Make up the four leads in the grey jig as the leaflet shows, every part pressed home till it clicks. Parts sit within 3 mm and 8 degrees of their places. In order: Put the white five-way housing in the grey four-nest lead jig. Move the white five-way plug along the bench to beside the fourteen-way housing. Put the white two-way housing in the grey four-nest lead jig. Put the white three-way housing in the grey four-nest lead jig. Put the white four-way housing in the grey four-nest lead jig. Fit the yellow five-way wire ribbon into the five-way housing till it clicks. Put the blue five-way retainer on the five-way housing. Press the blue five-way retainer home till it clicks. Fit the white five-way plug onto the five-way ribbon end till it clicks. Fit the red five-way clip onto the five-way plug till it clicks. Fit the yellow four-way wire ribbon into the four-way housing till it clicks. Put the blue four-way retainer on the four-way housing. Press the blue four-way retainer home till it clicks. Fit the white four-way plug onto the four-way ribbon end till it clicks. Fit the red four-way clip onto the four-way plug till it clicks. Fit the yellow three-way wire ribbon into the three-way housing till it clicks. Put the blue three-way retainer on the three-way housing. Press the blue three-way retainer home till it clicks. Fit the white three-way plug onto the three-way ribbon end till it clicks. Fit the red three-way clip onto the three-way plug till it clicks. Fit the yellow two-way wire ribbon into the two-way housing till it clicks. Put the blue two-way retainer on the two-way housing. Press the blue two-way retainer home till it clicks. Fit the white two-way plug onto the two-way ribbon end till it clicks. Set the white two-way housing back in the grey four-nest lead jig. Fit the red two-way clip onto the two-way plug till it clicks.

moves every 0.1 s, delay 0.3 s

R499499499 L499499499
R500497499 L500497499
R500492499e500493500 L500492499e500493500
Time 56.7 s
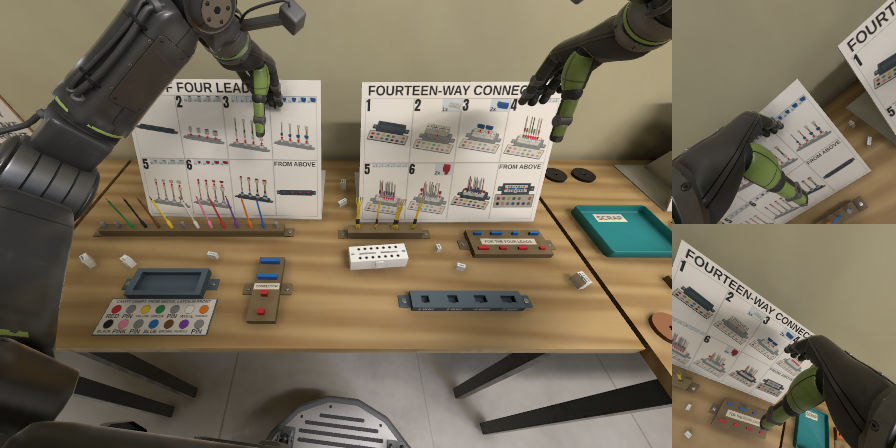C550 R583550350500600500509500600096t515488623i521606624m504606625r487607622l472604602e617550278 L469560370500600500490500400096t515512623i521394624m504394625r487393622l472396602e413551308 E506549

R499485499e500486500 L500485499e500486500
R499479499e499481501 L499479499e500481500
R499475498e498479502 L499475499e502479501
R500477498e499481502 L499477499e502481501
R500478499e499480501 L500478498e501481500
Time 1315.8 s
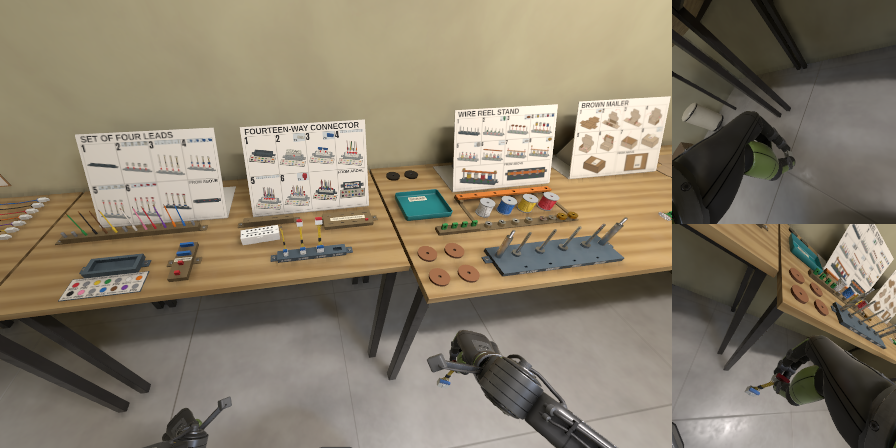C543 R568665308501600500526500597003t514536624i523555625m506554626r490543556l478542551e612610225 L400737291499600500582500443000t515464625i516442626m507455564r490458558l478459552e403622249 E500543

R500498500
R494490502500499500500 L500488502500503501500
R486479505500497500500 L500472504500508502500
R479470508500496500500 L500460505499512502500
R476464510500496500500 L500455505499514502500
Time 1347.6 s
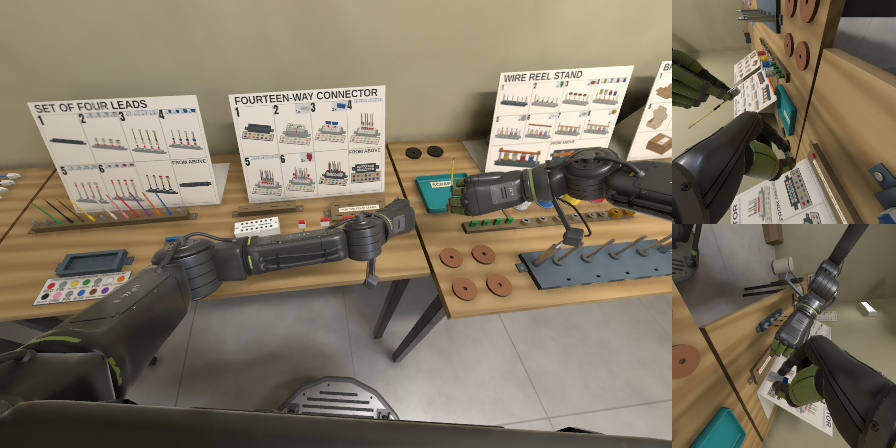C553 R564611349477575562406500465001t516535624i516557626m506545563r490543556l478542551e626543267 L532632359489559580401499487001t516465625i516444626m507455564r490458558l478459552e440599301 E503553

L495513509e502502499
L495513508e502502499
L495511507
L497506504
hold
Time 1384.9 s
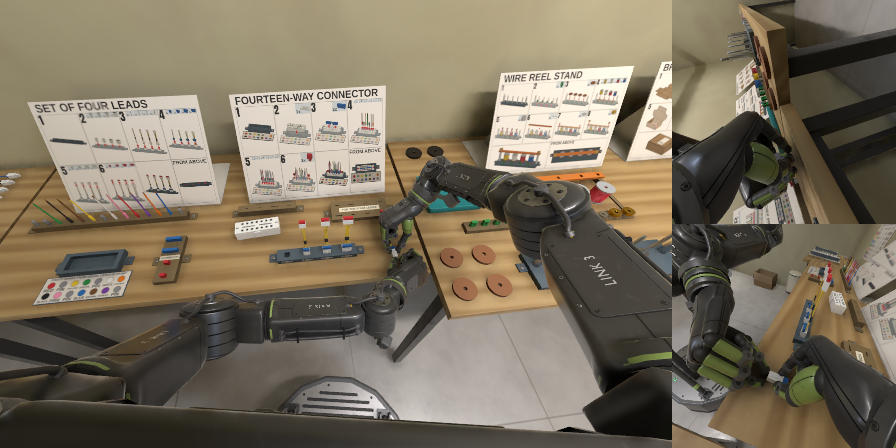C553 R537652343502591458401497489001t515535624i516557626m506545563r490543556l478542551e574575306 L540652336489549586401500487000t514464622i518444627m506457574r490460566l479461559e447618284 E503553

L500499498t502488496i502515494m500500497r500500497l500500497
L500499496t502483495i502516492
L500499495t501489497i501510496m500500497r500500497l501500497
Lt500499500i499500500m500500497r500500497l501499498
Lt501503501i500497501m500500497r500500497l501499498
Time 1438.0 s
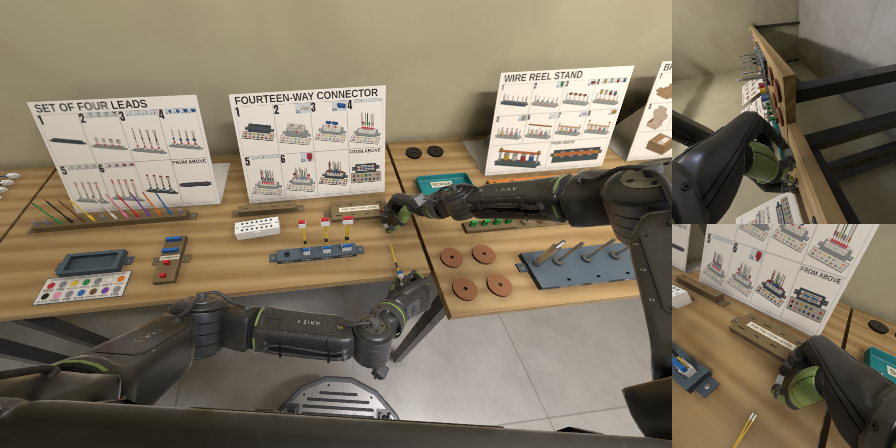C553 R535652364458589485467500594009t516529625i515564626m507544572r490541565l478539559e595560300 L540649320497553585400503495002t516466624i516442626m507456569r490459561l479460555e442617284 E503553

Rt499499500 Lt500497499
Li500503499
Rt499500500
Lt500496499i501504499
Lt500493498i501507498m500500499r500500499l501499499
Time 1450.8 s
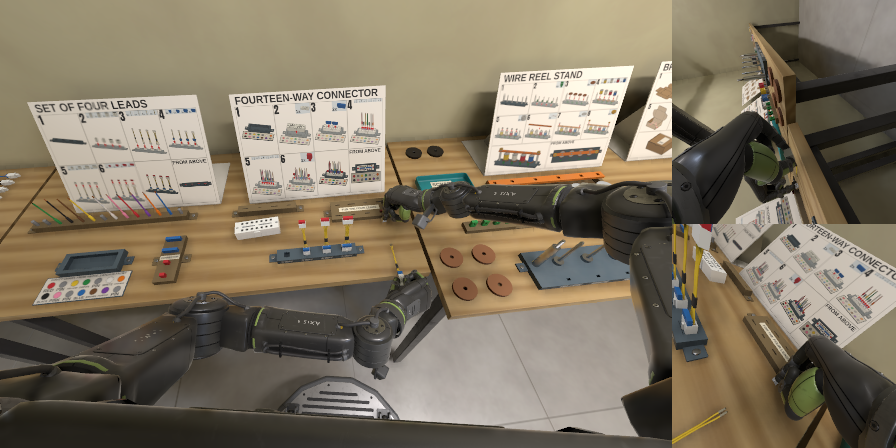C553 R535651370476597509434477572000t521544580i518547624m506544575r490540566l477538560e597566298 L540649320497553585400503495002t515466624i516441626m507457570r490459562l478460556e442617284 E503553

Ri499500500 L498501512502499500500t502482494i503518493m500500497r500500497l500500498
Ri499501501 L498501515502499500500m500500497r500499497l500500498
Ri500500501 L498501514502500500500t502483494l500499498
L498502514502500500500t502484495i503516494m500499498r500499498
Ri499502501 L498502514502500500500t502485495m500499498l500499499
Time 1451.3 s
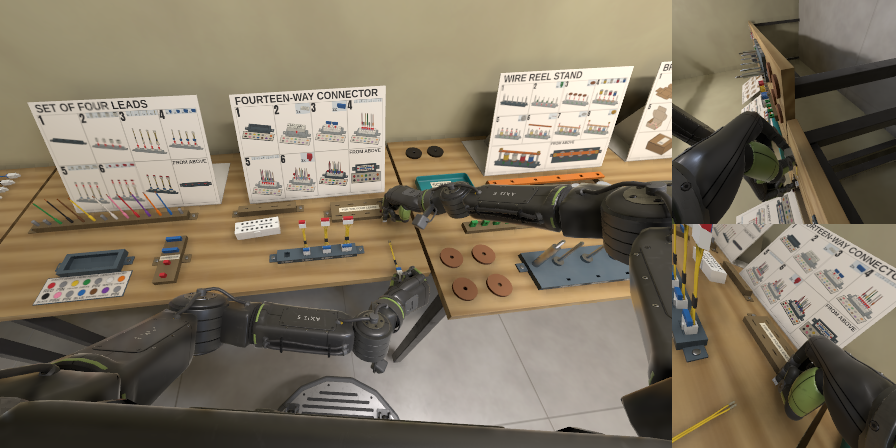C553 R535651370476597509434477572000t521544580i517547624m506544575r490540566l477538560e597566298 L539650325496552586400503494000t516464624i516442625m507456566r490459558l479460553e442616286 E503553

L498501513502500500500i502515494r500499499l500499499
L498500511502500500500t502487495
L498500509t501487496i502514495
L498500508
L498500507t501486495
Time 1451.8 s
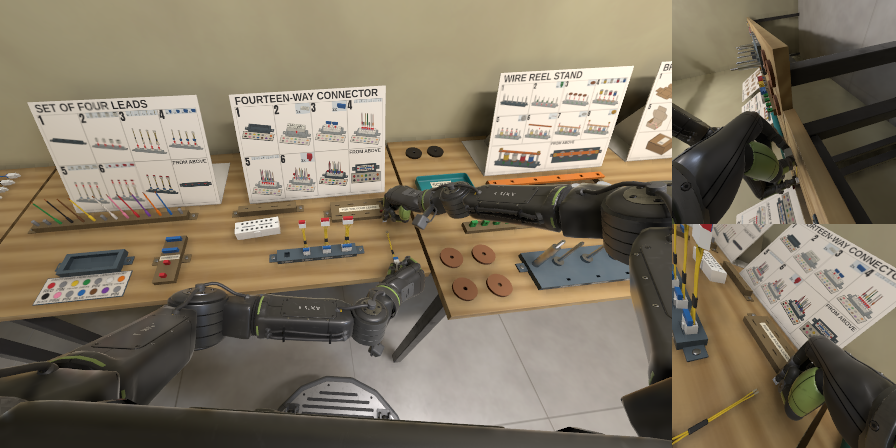C553 R535651370476597509434477572000t521544580i517547624m506544575r490540566l477538560e597566298 L539651332496549587400503494001t516464624i516442625m507455563r490457556l478458551e442615287 E503553

L498500506
L498501505
L498500505t501487496i502513495
Ri499503501
hold
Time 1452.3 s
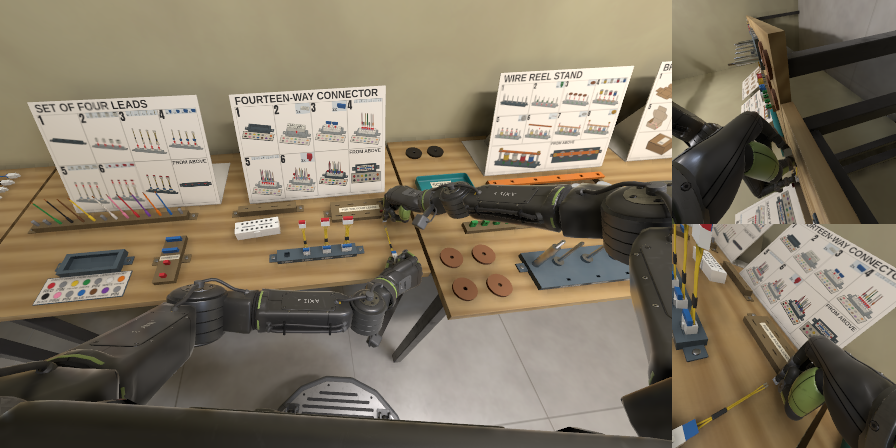C553 R535651370476597509434477572000t521544580i517547624m506544575r490540566l477538560e597566298 L538652337496548587400503494001t515464624i516442626m507455563r490457556l478458551e442614288 E503553

hold
hold
Lt502486495i502514495
hold
hold
L500499502
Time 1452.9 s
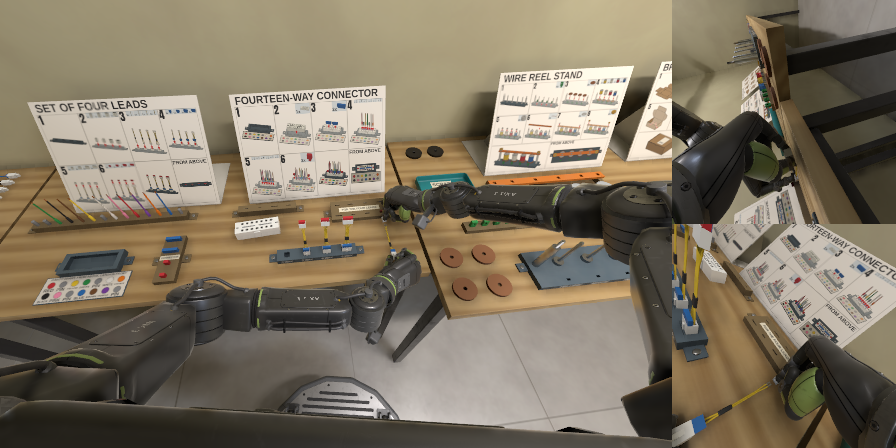C553 R535651370476597509434477572000t521544580i517548625m506544575r490540566l477538560e597566298 L538652337496548587400503494001t515465624i516442625m507455563r490457556l478458551e442614289 E503553

L500499503
L500499504e502497504
L499499504e502497504
Le501498502
hold
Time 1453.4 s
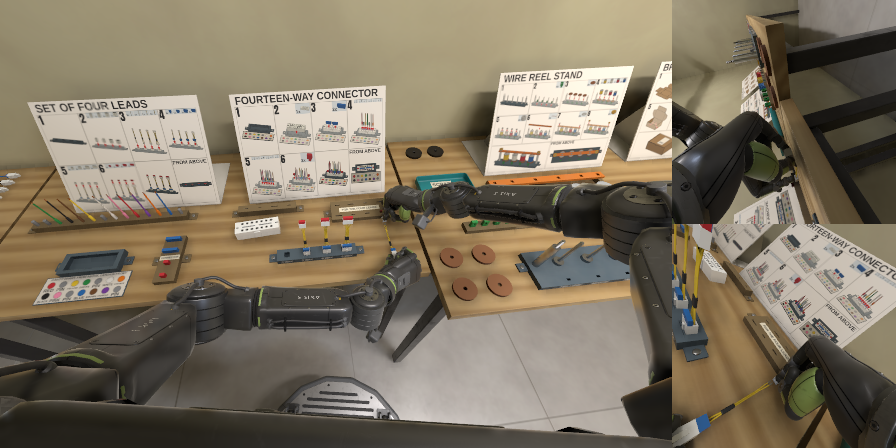C553 R535651370476597509434477572000t521544580i517548625m506544575r490540566l477538560e597566298 L538652339496548587400503494001t515464624i516442626m507455563r490457556l478458551e442613289 E503553

hold
hold
hold
hold
hold
L499499500
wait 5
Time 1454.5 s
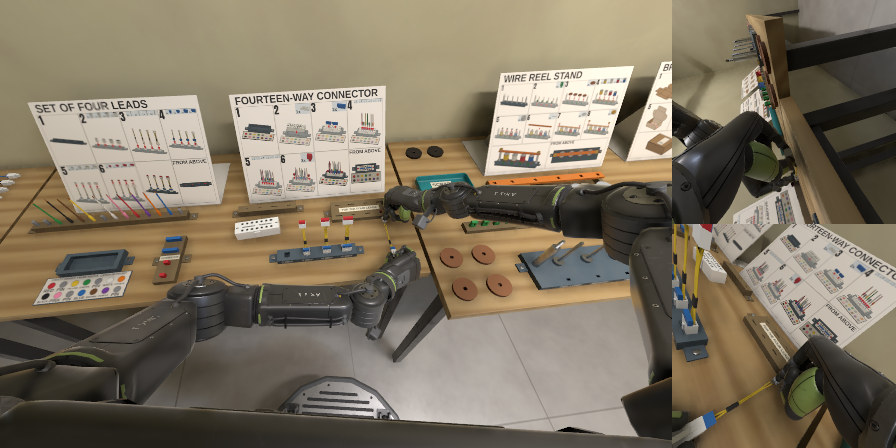C553 R535652370476597509434477572000t521544580i517548625m506544575r490540566l477538560e597566298 L538652340496548587400503494001t515464624i516442626m507455563r490457556l478458551e442613290 E503553

hold
L500499499
L501499499
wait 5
Ri499503501
hold
hold
L499499500
L499499501
hold
L499499501
L499499502
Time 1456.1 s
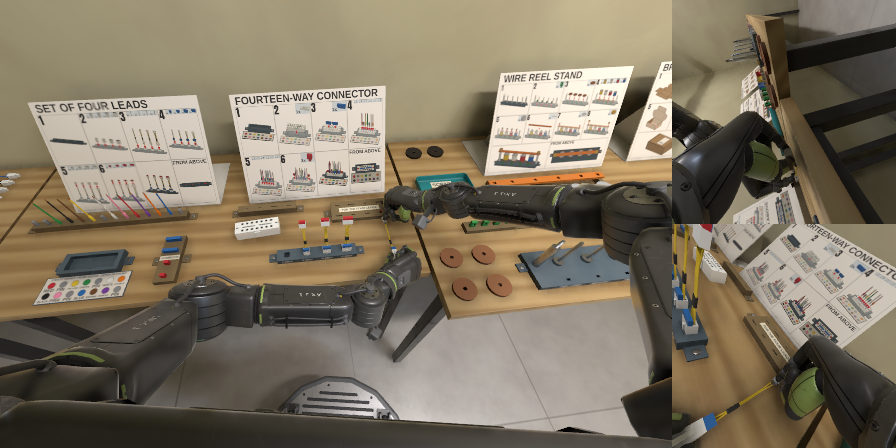C553 R535652370476597509434477572000t521544580i517548625m506544575r490540566l477538560e597566298 L539652340496548587400503494001t516464624i516442626m507455563r490457556l478458551e443613290 E503553

hold
hold
L498499501
hold
hold
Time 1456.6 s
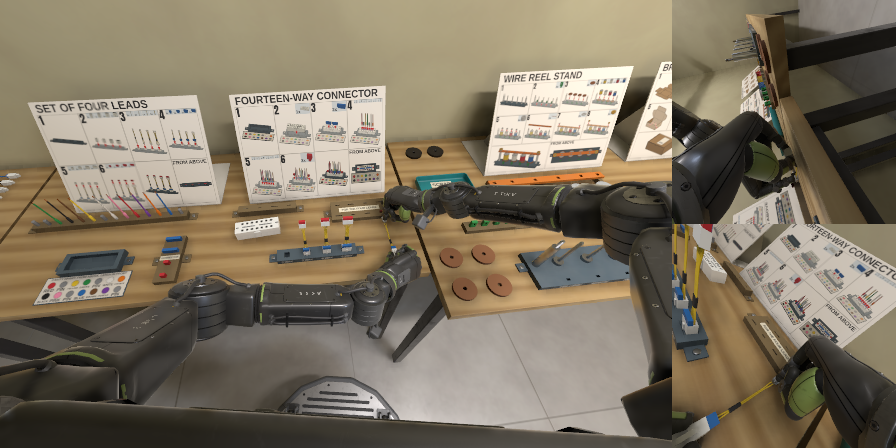C553 R535652370476597509434477572000t521544580i517548625m506544575r490540566l477538560e597567298 L539652340496548587400503494001t516464624i516442626m507455563r490457556l478458551e443613290 E503553

hold
R499501500i499502500 L498500501i503515494
L498500502
Ri500501500 L498501503
Ri499506502 L498501503t501485495i502516494
L498500504t501483494i502517493
L497500504i503518493
Ri499504501 L497500504t502483494i503518493
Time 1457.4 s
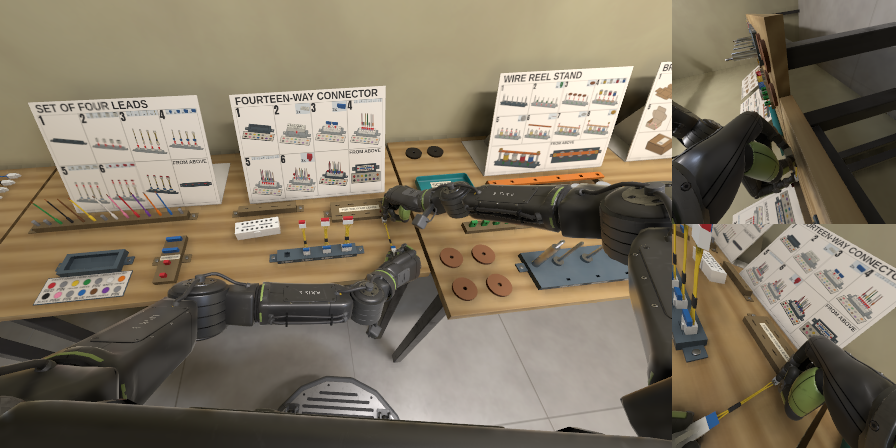C553 R535651370476597509434477572000t521544580i517548624m506544575r490540566l477538560e597567298 L539652341496548587400503494001t516465624i517443625m507455563r490457556l478458551e443613290 E503553

Ri499503501
hold
Ri499503500
Ri500500499
Ri500501500
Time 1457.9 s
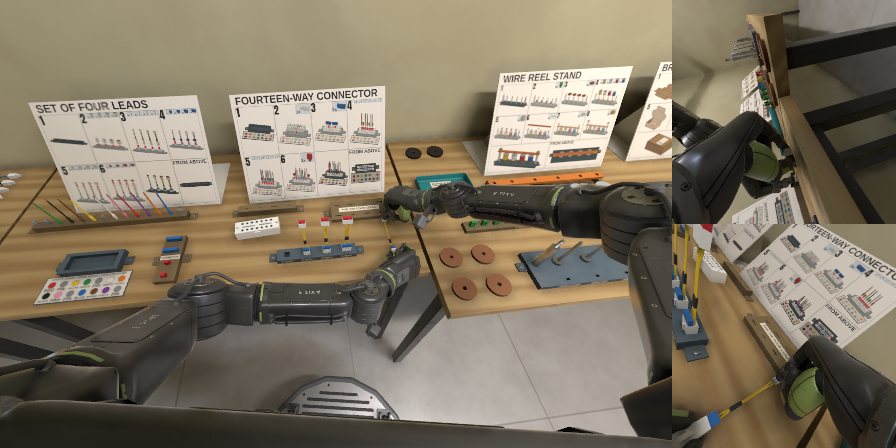C552 R536647372476597509434477572000t521544580i517549625m506544575r490540566l477538560e598563301 L540648344497549587400503494000t516464624i516443625m507455563r490457556l478458551e444609293 E503553

Ri500497499 L497500504501500500500
Ri501496499
Ri501495498
Ri501494498
Ri500497499
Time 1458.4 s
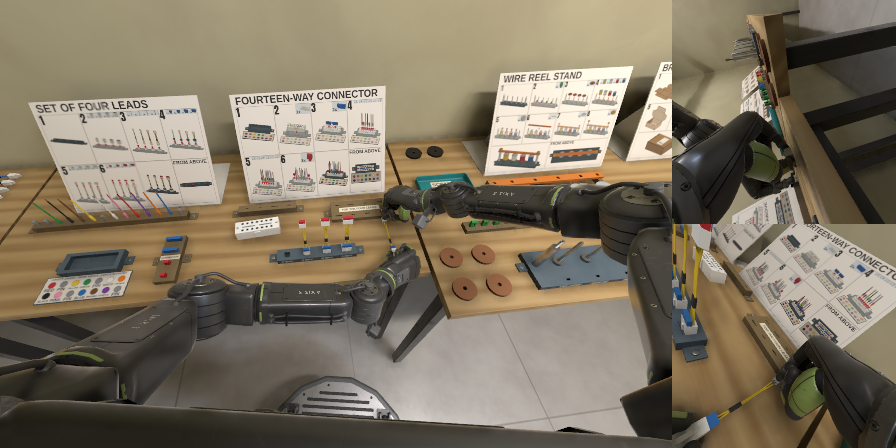C553 R535652370476597509434477572000t521544580i517549624m506544575r490540566l477538560e597567298 L539652341497548588400503495000t516464624i516443625m507455563r490457556l478458551e442613291 E503553

Ri500497499 L497501505
Ri501495498 L496501506
L496501506
Ri501494497 L496501506
Ri501494497 L496501506
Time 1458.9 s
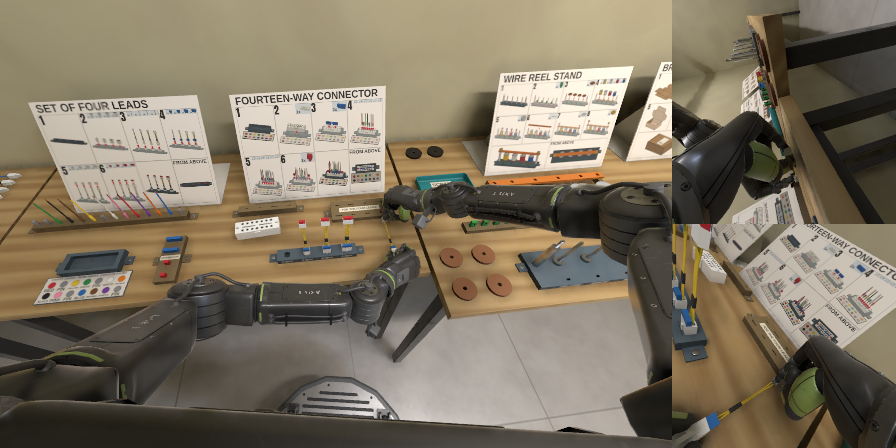C553 R535652370476597509434477572000t521544580i518546623m506544575r490540566l477538560e597567298 L539653341497548588400503495000t516464624i516443625m507455563r490457556l478458551e442613290 E503553

L496500506
Ri499502502
Ri498508504
Ri499508504 Lt500483494
Ri499507503
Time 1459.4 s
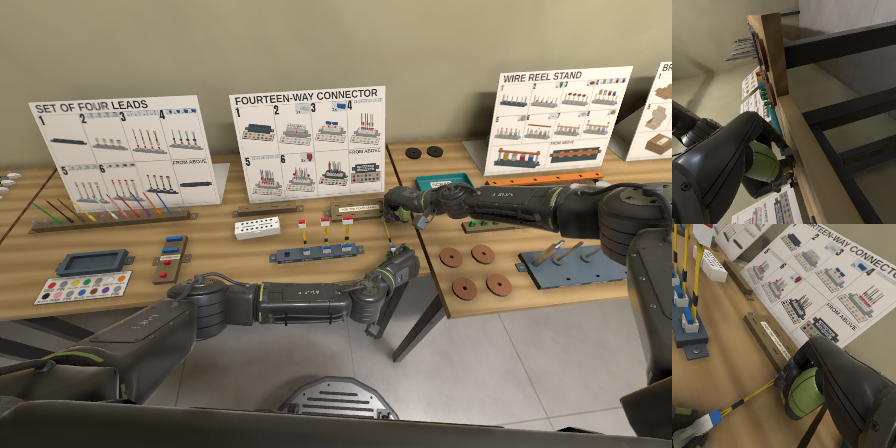C553 R535652370476597509434477572000t521544580i519538620m506544575r490540566l477538560e597567298 L538653342497548588400503495000t517464624i516443625m507455563r490457556l478458551e442613291 E503553

Ri499507503 L496500506
hold
Ri498507503
Ri498508503
R499498499i498509503
R501498497i498510503
R502498496i498510503
R502498496
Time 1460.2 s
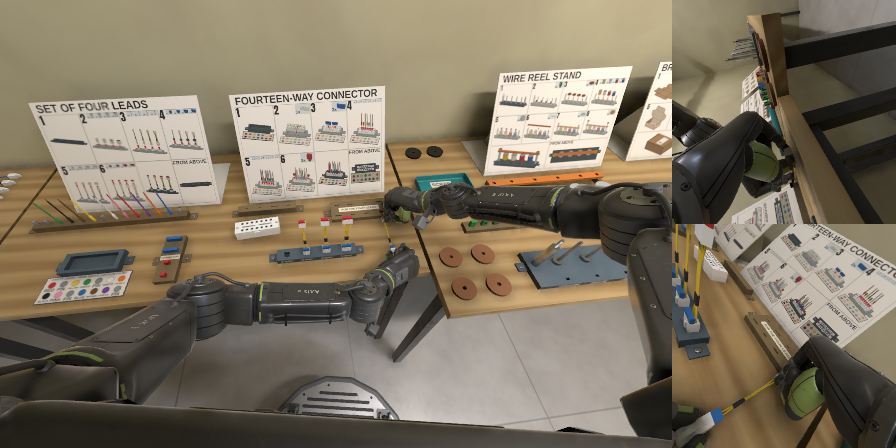C552 R538649372476597509433477571000t521544580i518542622m506544575r490540566l477538560e600564302 L541650344496548587400503494000t516464624i516443625m507455563r490457556l478458551e445610292 E503553

R501497497i498508503
R500496498
R499496500
R497496502i500501500
R495498504i501495499
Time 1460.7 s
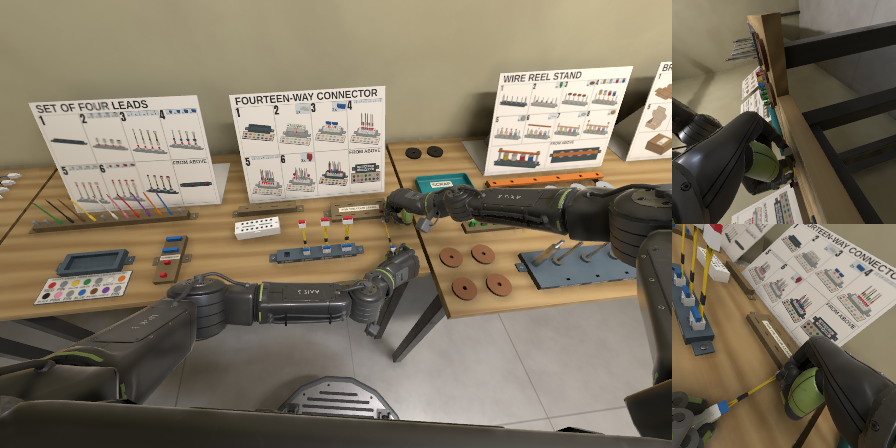C552 R538648370476597509434477572000t521544580i517551625m506544575r490540566l477538560e600562299 L540649344497548588400503495000t516464624i516443625m507455563r490457556l478458551e443609293 E503553

R495499506
R496500505i501496499
R497500503i500497499
hold
R499499499i500498499 Lt501484494i503517493
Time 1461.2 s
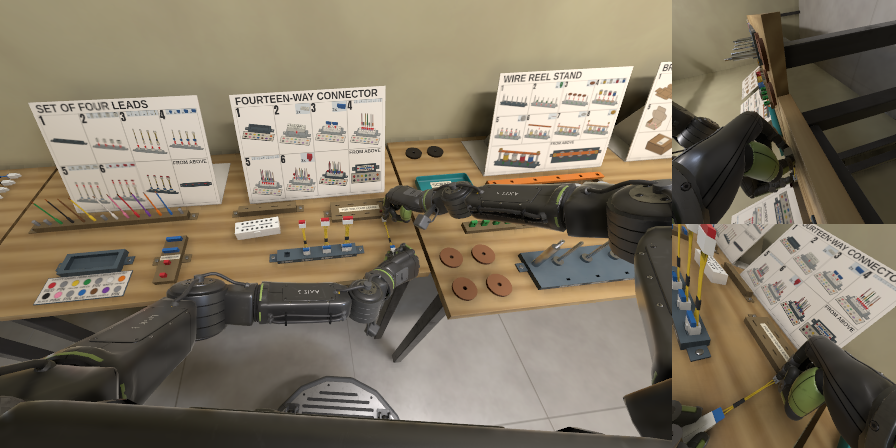C553 R536651369476597509434477572000t521544580i517551625m506544575r490540566l477538560e598566298 L538653342497548588400503495000t516464624i516442625m507455563r490457556l478458551e442613291 E503553

hold
Ri500498499
Ri500499500
Ri500500501
Ri500499500
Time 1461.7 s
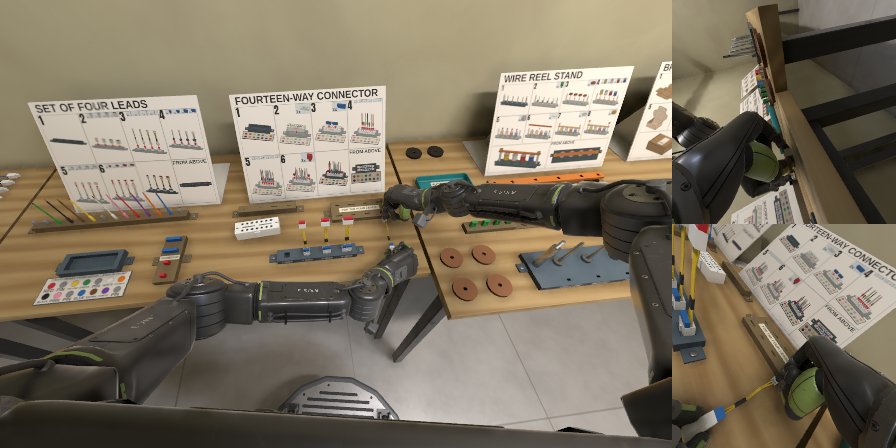C553 R535651370476597509434477572000t521544580i517547624m506544575r490540566l477538560e597566298 L538653343496548588400503494000t515464624i516442625m507455563r490457556l478458551e442612290 E503553

Ri500501500
hold
R499498499
R499495498
R499491497
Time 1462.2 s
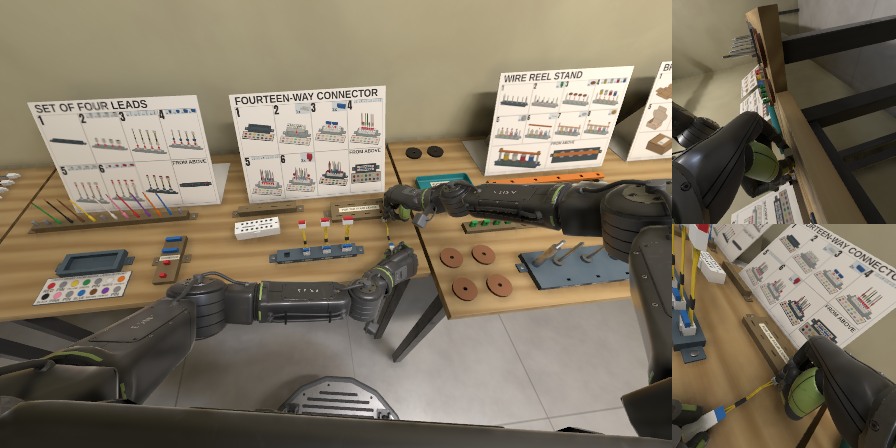C553 R535651370476597509434477572000t521544580i517546624m506544575r490540566l477538560e597566298 L538653343496548588400503494000t515464624i516443625m507455563r490457556l478458551e442612290 E503553

R500489493i500502501
R500490488
R500492485 L500499497
R501494484 L500499496
R501497484 L500499495
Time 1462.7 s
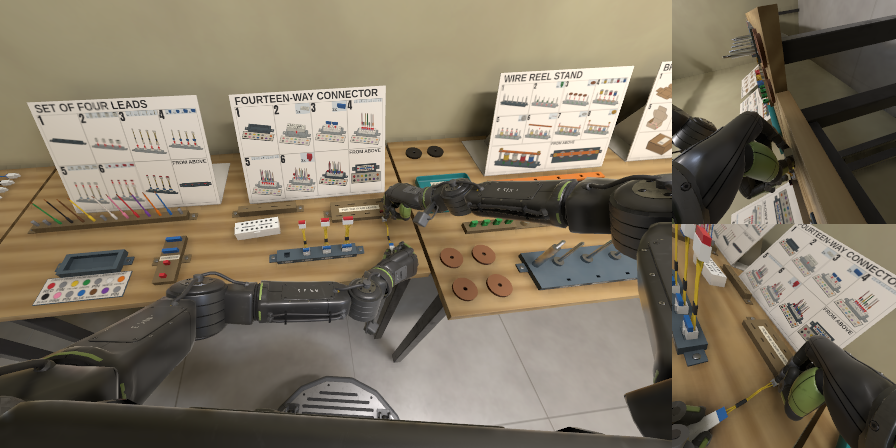C553 R535648369476597509434477572000t521544580i518546624m506544575r490540566l477538560e598563298 L538653343496548588400503494000t515464624i516443625m507455563r490457556l478458551e442612290 E503553

R500499486 L500499495
R500500486 L500499495
R501500487 L500499495
R500500492
Lt503484494
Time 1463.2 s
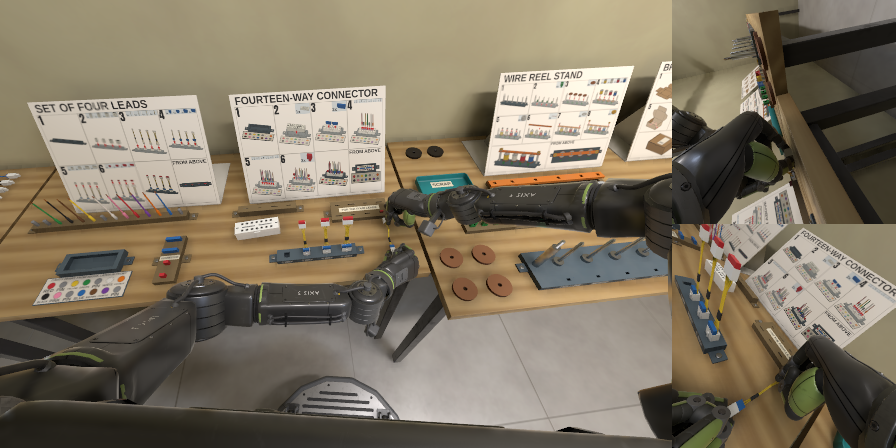C553 R536646361476597509434477572000t521544580i518547624m506544575r490540566l477538560e603559295 L538653341496548588400503494000t515464624i516443625m507455563r490457556l478458551e442613290 E503553

hold
hold
hold
R500501498 Lt502483494i503518493
R500503497
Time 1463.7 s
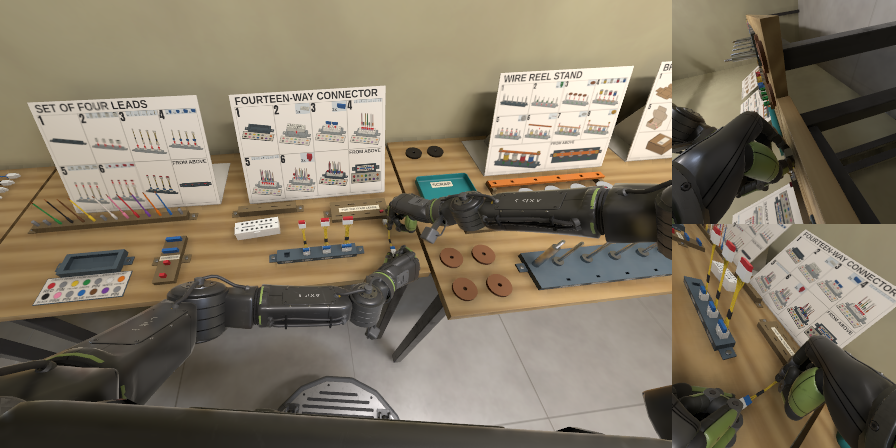C553 R536647358476597509434477572000t521544580i518547624m506544575r490540566l477538560e605559293 L538653340496548588400503494001t515465624i516443625m507455563r490457556l478458551e442613289 E503553

R500503498 L499499499
R499502499
R499502500
R499501501
R499501502
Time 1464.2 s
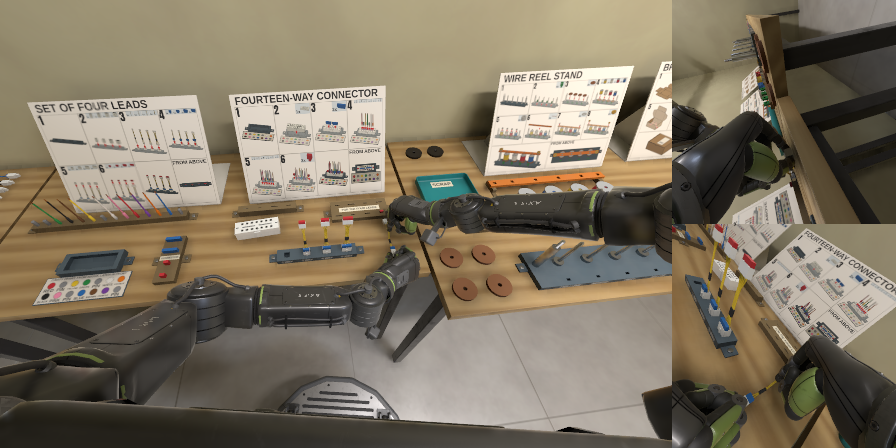C553 R537648357476597509434477572000t521544580i518547624m506544575r490540566l477538560e605561293 L538653340496548588400503494000t515464624i516443625m507455563r490457556l478458551e442613289 E503553

R499501502i499501500
R499501501
R499501501 Lt502484495i503517494
R499502501
R499502500
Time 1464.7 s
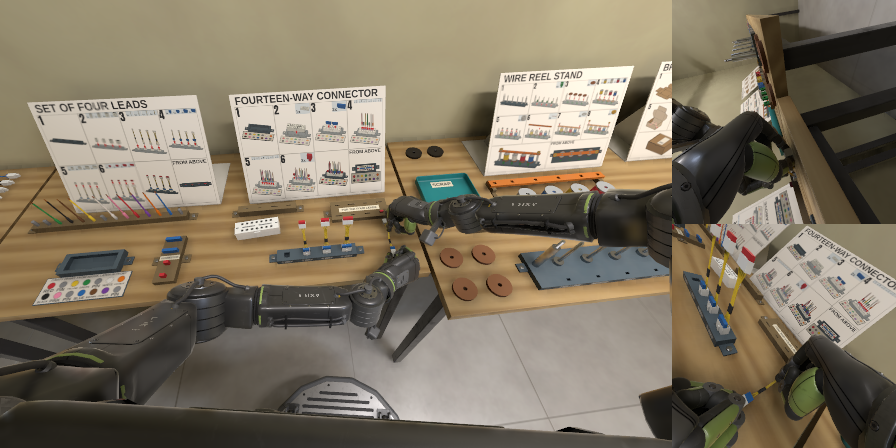C553 R536650358476597509434477572000t521544580i518547624m506544575r490540566l477538560e605562293 L538653340496548588400503494000t515464624i516443625m507455563r490457556l478458551e442613289 E503553

R499502500 Lt503485495i503515494
R499502500i499503501 Lt502487496i502514495
Lt502488496i502512495
Ri499504501 Lt502489497i502511496
hold
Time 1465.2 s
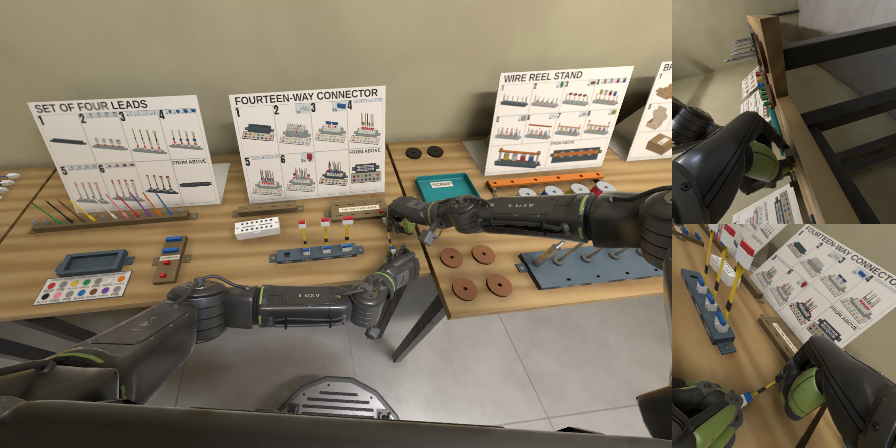C553 R536651359476597509434477572000t521544580i518546624m506544575r490540566l477538560e604564293 L538653340496548588400503494001t515465624i516443626m507455563r490457556l478458551e442613289 E503553

Lt502488496
Ri499504501 Li501512496
Lt501488496
Ri499505502
hold
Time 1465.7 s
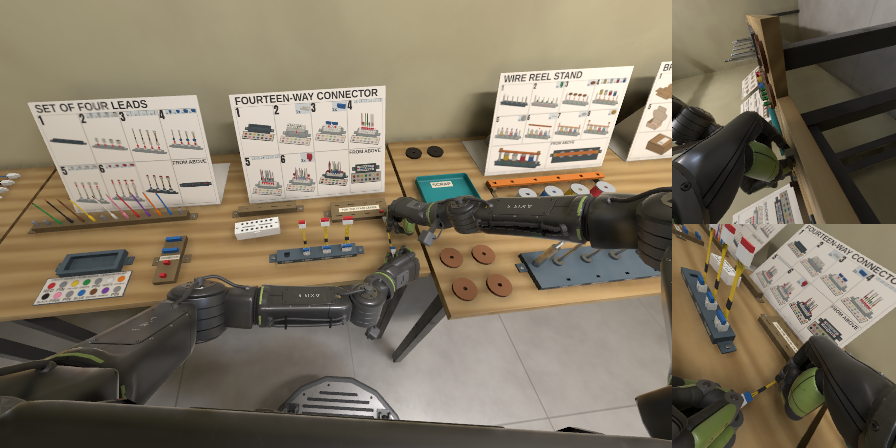C553 R536651359476597509434477572000t521544580i517547624m506544575r490540566l477538560e604564294 L538653340496548588400503494001t516465624i517443626m507455563r490457556l478458551e442613289 E503553

hold
R499500500
Ri499502500
R498501500
Ri500501500
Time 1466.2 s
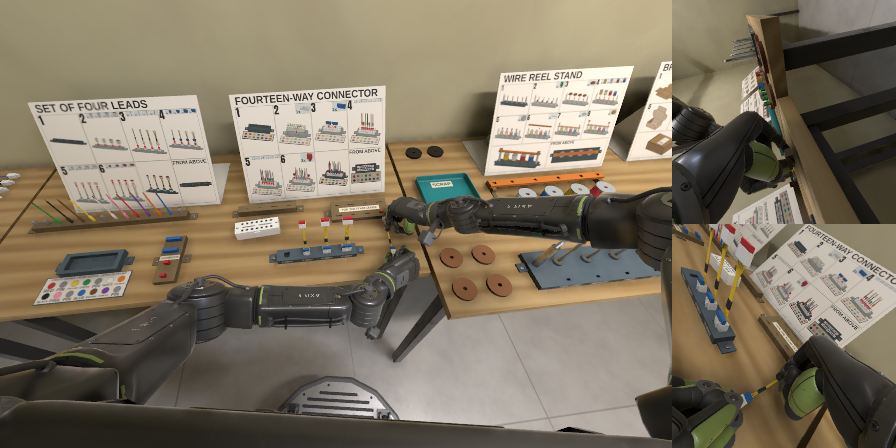C553 R536651359476597509434477572000t521544580i517551625m506544575r490540566l477538560e604564294 L538653340496548588400503494001t516465624i516442626m507455563r490457556l478458551e442613289 E503553

R499501500i500499500
R499501500
hold
Ri500499500
Ri500499500
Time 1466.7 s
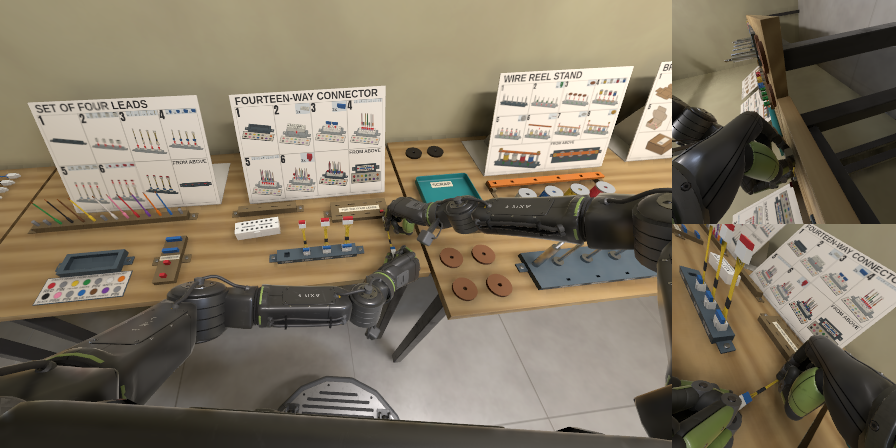C553 R536652360476597509434477572000t521544580i517551625m506544575r490540566l477538560e603565294 L538653340496548588400503494001t516465624i516442626m507455563r490457556l478458551e442613289 E503553

Ri500498500
Ri500498499
Ri500498499
Ri500497499
hold
Ri500499500
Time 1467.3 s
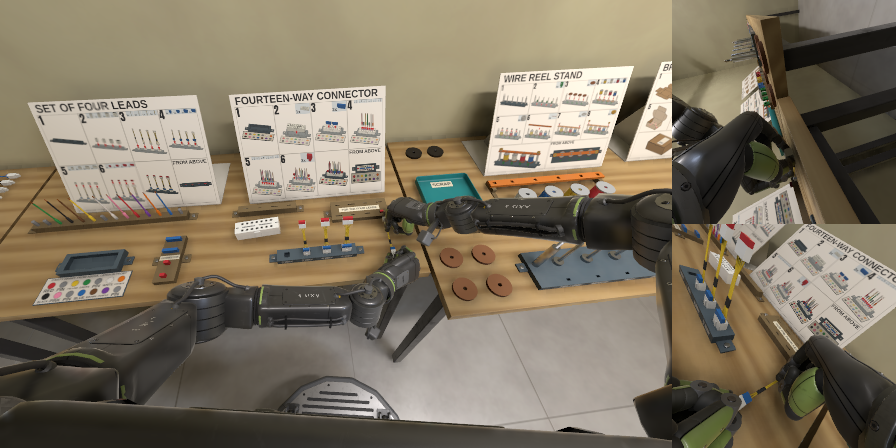C553 R536652360476597509434477572000t521544580i517548624m506544575r490540566l477538560e603565294 L538653340496548588400503494001t516465624i516442626m507455563r490457556l478458551e442613289 E503553

R499498499i500498499
R499497499i500499500
Ri500501501 L499498500
hold
hold
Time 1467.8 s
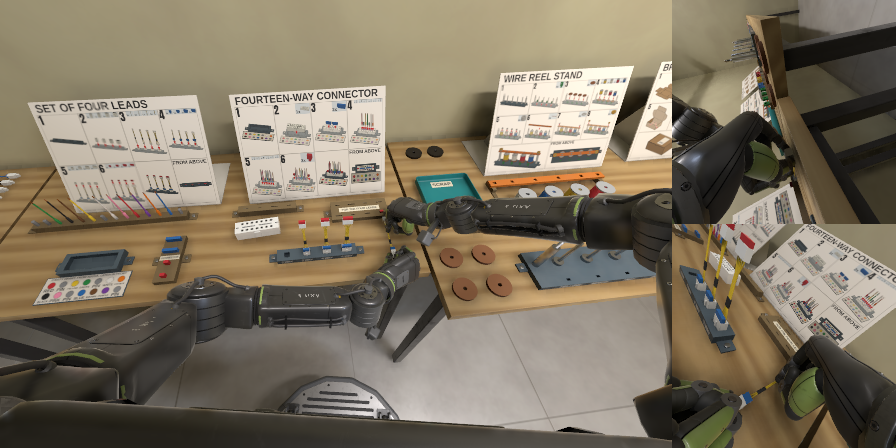C553 R536652360476597509434477572000t521544580i518545624m506544575r490540566l477538560e603565294 L538653340496548588400503494001t516465624i516442626m507455563r490457556l478458551e442613289 E503553

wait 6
R499499500
hold
R499499500 L499499501
L498499502
hold
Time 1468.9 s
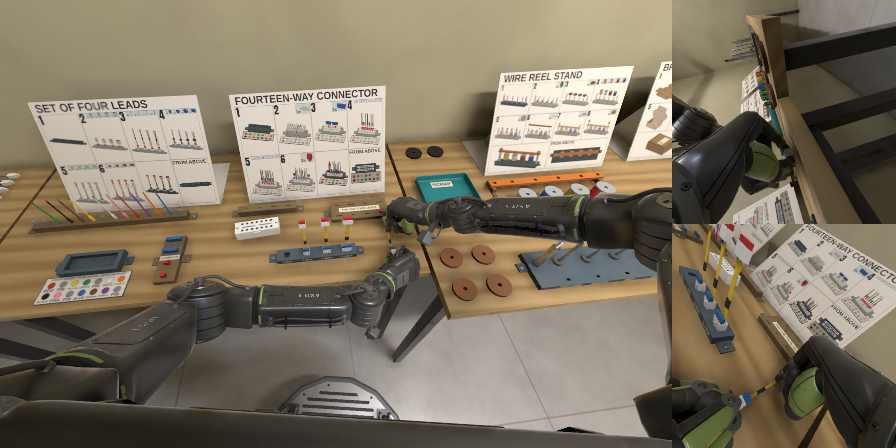C553 R536652360476597509434477572000t521544580i518546624m506544575r490540566l477538560e603565294 L538653340496548588400503494001t516465624i516442626m507455563r490457556l478458551e442613289 E503553

L498500502
hold
hold
hold
Ri499502501
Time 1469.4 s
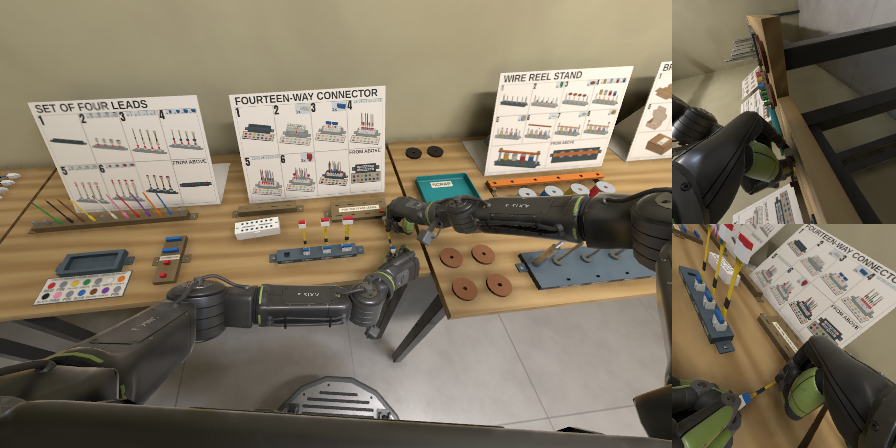C553 R536652360476597509434477572000t521544580i518546624m506544575r490540566l477538560e603565294 L538653340497548588400503495001t516465624i516442626m507455563r490457556l478458551e442613290 E503553

hold
Ri499503501
hold
hold
hold
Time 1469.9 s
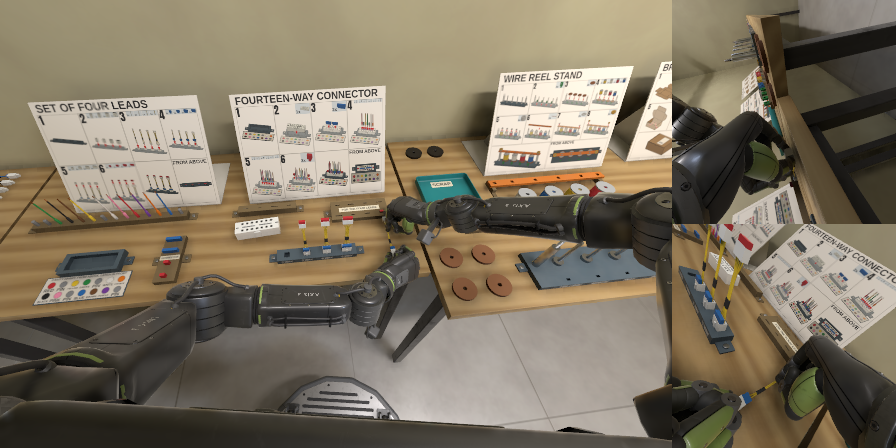C553 R536652360476597509434477572000t521544580i517547624m506544575r490540566l477538560e603565294 L538653341497548588400503495001t516465624i516442626m507455563r490457556l478458551e442613290 E503553

R499500500
R499501500
R499501499
R499501499
hold
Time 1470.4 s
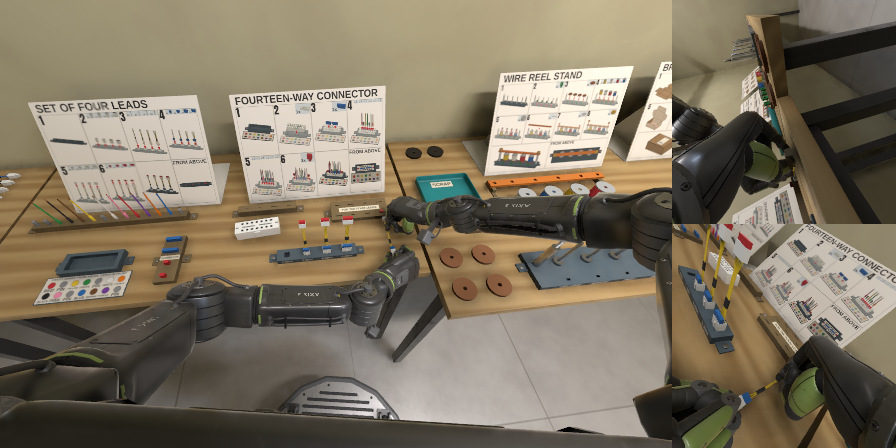C553 R536652360476597509434477572000t521544580i517548625m506544575r490540566l477538560e603565294 L538653341497548588400503495001t516465624i516442626m507455563r490457556l478458551e442613290 E503553

R499500500i500499500
hold
hold
hold
Ri500499500
